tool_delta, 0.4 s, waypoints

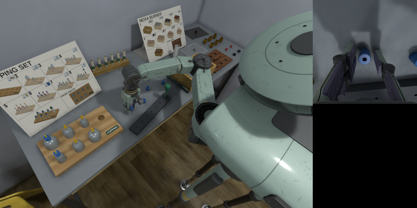R -54 767 557, 0 100 0, 70 0 72, 33. Base. Camera 1610, 9 79 61, 99 -11 0

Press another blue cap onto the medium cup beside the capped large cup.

R500500500499499501484 B500500500
